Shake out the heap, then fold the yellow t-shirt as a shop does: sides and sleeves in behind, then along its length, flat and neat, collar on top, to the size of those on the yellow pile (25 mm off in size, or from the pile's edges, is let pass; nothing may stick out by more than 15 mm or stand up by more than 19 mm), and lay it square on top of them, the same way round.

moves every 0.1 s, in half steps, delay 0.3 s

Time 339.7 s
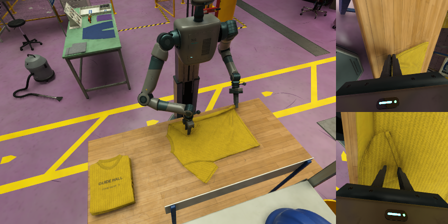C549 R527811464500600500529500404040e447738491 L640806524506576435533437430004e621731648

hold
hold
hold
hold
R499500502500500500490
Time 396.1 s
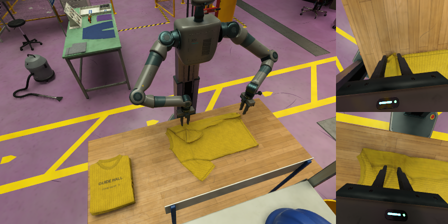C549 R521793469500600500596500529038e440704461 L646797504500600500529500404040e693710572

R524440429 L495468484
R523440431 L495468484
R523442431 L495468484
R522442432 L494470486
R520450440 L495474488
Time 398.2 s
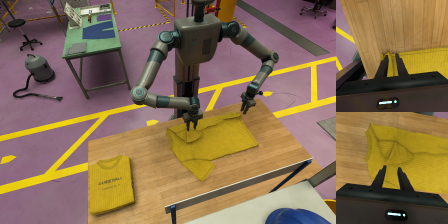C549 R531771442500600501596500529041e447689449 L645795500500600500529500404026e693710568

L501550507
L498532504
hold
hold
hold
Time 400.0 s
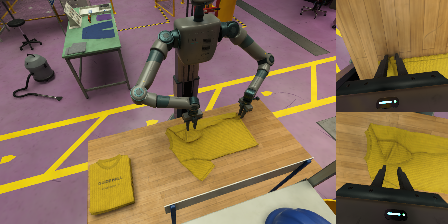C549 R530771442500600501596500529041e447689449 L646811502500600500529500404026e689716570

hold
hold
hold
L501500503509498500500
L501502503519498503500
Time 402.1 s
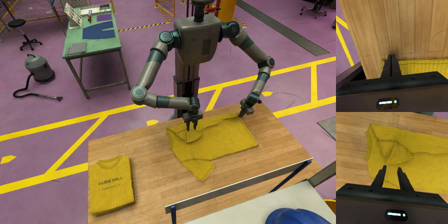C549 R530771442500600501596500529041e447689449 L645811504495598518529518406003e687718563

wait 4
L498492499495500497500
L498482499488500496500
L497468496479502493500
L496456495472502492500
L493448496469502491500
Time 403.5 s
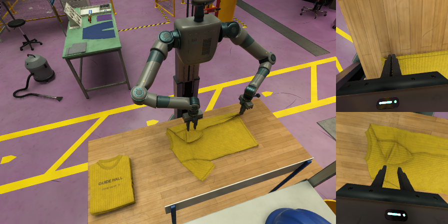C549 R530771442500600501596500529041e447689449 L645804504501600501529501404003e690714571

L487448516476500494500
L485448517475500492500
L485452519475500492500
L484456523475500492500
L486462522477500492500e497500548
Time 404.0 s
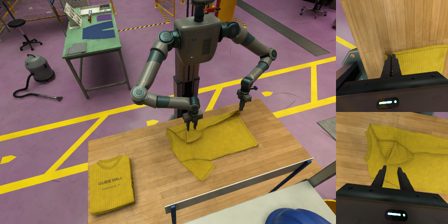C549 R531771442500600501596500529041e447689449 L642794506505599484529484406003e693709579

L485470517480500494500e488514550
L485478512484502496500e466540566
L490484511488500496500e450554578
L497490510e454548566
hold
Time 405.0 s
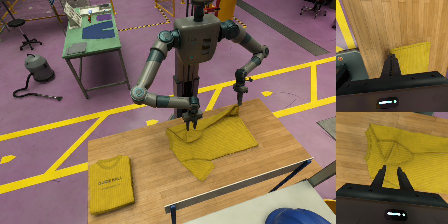C549 R530771442500600501596500529041e447689449 L639784511511593465527463411003e687714598

L497498501 B499501500
L496498495 B498502500
L496498491 B496503500
L496498487 B494503500
L493498483 B493504501
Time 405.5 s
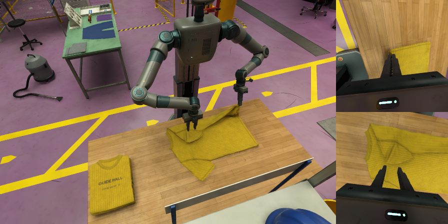C549 R531771442500600501596500529041e448689449 L639784511511593465527463411003e687715598

L490498479 B492505501
L489498474 B491507501
L489500469 B489508500
L490498468 B488508500
L489498465 B487508501
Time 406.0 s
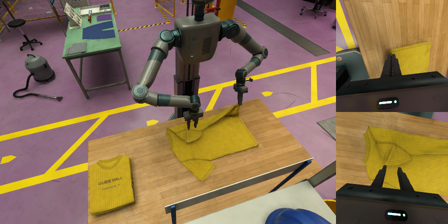C549 R532771446500600501596500529041e449689452 L639784512511593465527463411003e687717600

L486498461 B487509501
L485498459 B487509501
L485498459 B486509500
L485498456 B486509501
L484498458 B486510501
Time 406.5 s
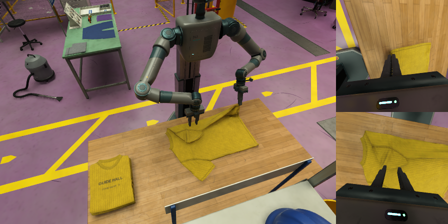C549 R534771453500600501596500530041e451689459 L639784512511593465527463411003e686722601

L485498459e486520454 B486510501
L485498459 B486509501
L486498461500502500500 B487508501
L485498463 B488508501
L487498464 B489508500
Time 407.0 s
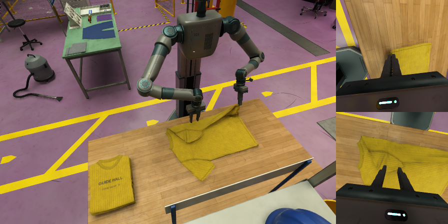C549 R538771462500600501595500530041e454689468 L639784512512593465528463411003e684728602

L488498467 B490507500
L490498472 B491506500
L490498477 B492505501
L492496480 B494504501
L494498486 B495503500
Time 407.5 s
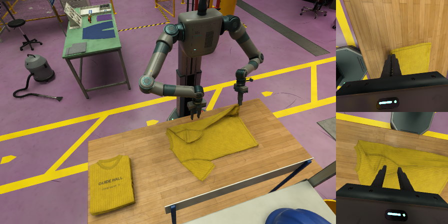C549 R540771468500600501595500530041e457689474 L639784512511593465527463411003e684731602

L497498489 B497502500
L497498494
L497498496
hold
hold
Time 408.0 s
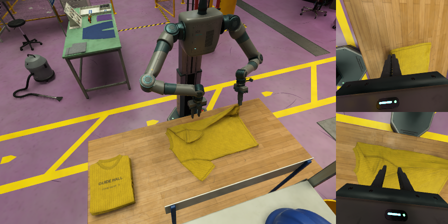C549 R541771471500600501595500530041e458689478 L639784512511593465527463411003e683733602

hold
hold
hold
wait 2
R516502499499496497460
R533504497501492494500
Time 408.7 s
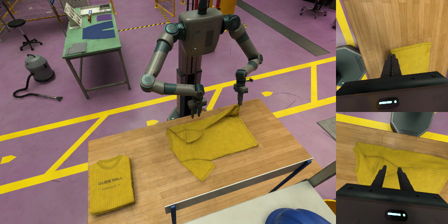C549 R541771471500600501595500530041e458689478 L639784511511593465527463411003e682733602

R561508496501488489500
R581512492502484488500
R595514491501480485500
R601514492502478483500
R604514491501478480500
R604514491501478480500
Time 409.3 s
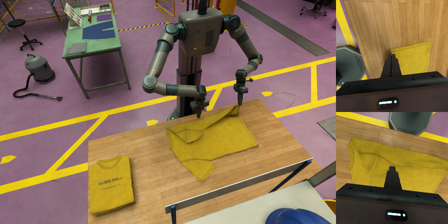C549 R546772471503600501594497534000e462691477 L639784511511593465527463411003e682733602

R604514491501478480500
R604514491500478482500
R603514493500478482500
R603514493502478483500
R603514493503478481500
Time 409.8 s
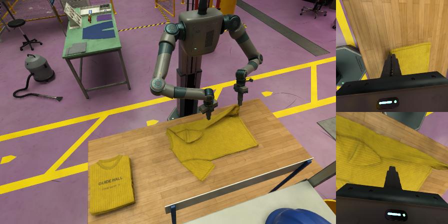C549 R566775469514599504587486547000e475695475 L639784511511593465527463411003e682733602

R602514490501478480500
R601514492501478480500
R602514490501478480500
R603514493501478480500
R599514491500480482500
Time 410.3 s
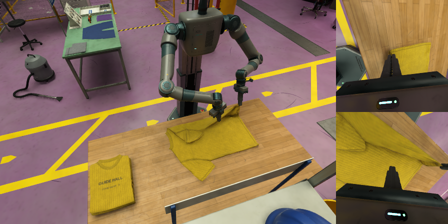C549 R586779467524597509577476559000e489699474 L639784511511593465527463411003e682733602

R587510493501482485500
R568508495500486487500
R542504497
hold
hold
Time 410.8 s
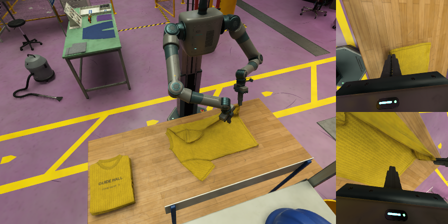C549 R606782465534593515564466569000e504702476 L639784511511593465527463411003e682733602

hold
hold
hold
hold
R496496503
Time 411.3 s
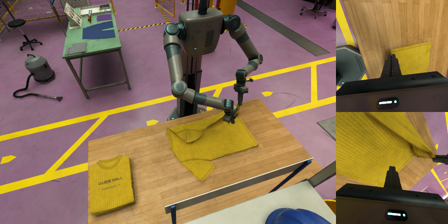C549 R614783464537591516559463572000e509703477 L639784511511593465527463411003e682733602

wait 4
R508504506503504499500
R522510509504510500500
R543518518510518498500
R557524521513524500500
R566528525516528499500
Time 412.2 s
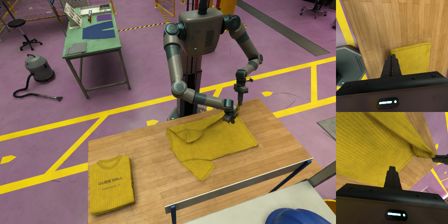C549 R614783464538591516559463572000e509703477 L639784511511593465527463411003e682733602

R570530525516532499500
R572530526517532498500
R572530526517534498500
R572530526517532498500
R571532528514532498500
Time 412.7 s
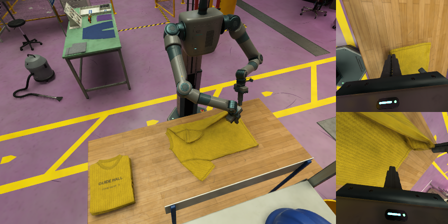C549 R623787467540590518567458561000e518707481 L639784511511593465527463411003e682733602

R564538524512526499500
R557546521507520499500
R545558517
R537564515
R524560510
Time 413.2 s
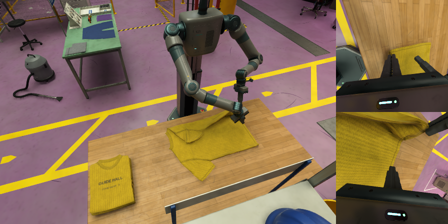C549 R639794472545587519579451538000e532712488 L639784511511593465527463411003e682733602

R512550506
R503532504
hold
hold
R497498501500500500500
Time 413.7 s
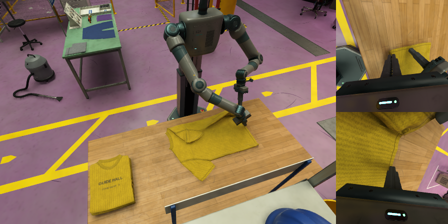C549 R646806475546587519580450533000e544715497 L639784511511593465527463411003e682733602

hold
hold
hold
hold
R496498503
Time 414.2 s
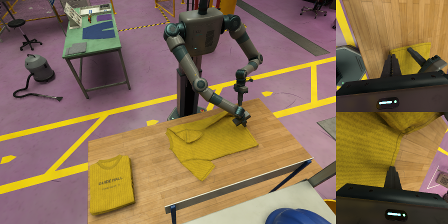C549 R646808475546587519580450533000e546715499 L639784511511593465527463411003e682733602

R496502503
R496506503
R498508504
R498510504
R496512503
R496512503
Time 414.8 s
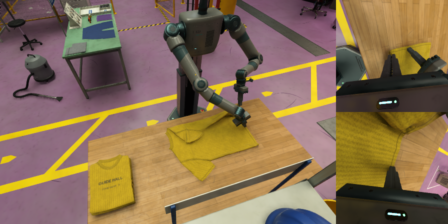C549 R646809475546587519580450533000e547715499 L639784511511593465527463411003e682733602

R496512503501502498500
R496512503
R496516503
R496498503500500500500
hold
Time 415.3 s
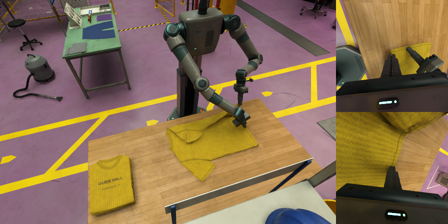C549 R647811475546587519580450533000e549715501 L639784511511593465527463411003e682733602

hold
hold
hold
hold
hold
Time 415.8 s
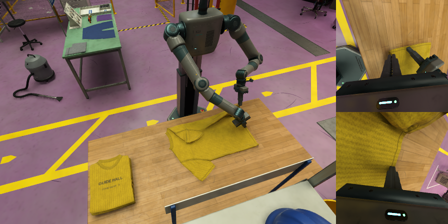C549 R647811475547586519580450532000e549716501 L639784511511593465527463411003e682733602

hold
R496502503
hold
R496504503
hold
hold
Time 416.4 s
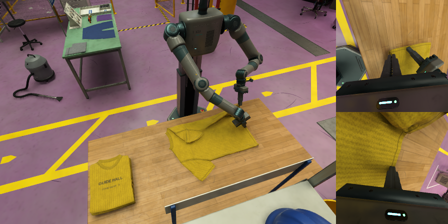C549 R647811475547586519580449532000e549716501 L639784511511593465527463411003e682733602

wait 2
L497498501
L494496503
L492494507
L489494508
L488494510502500501500
L486494511
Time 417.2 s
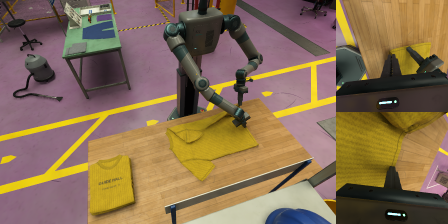C549 R647811475547586519580449532000e549715501 L639784511511593465527463411003e682733602

L486494511
L486494511502500501500
L486494511
L487492511
L487492511503500499500
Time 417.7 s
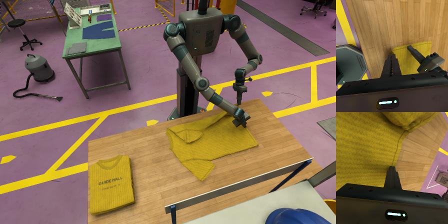C549 R647811475547586519580449532000e549715501 L637783513511593465527464411003e682734602

L487492511
L486494511
L486494511502500501500
L486494511
L486492511
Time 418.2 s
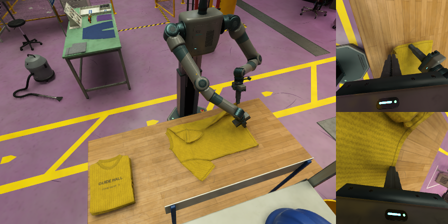C549 R647811475547586519580449532000e549715501 L635782515511594467527465410003e681734601

L487492511
L489492512
L489492512
L489492512
L489492512
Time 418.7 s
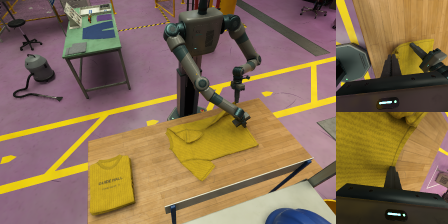C549 R647811475547586519580449532000e549715501 L632781517510594467528466410003e680735601

L489492512
L489492512
L489492512
L491492513
L491492513
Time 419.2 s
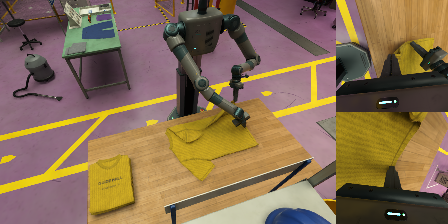C549 R647811475547586519580449532000e549715501 L631780519510594467528466410003e679736602

L489492512
L489492512
L489492512
L489492512
L489492512
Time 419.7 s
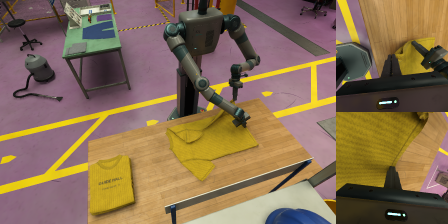C549 R647811475547586519580449532000e549715501 L629778521510594467528466410003e678736603

L489492512e502498496
L489492512
L491492513
L491492513
L491492513
